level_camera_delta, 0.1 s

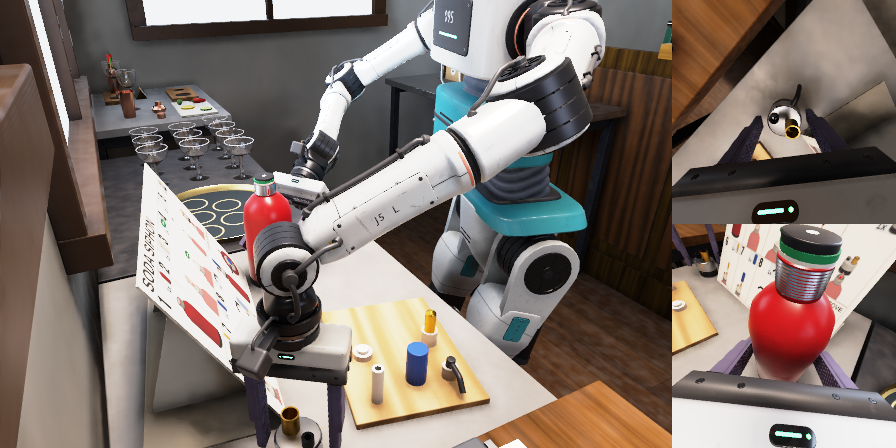R -148 479 854, -43 59 -69, -85 0 53, 93. L -55 511 429, 0 100 0, -99 0 17, 80. Base. Camera 1295, -1 45 90, 100 2 0

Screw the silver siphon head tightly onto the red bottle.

R500499500500500500490 L500515500500500500500 B500500500
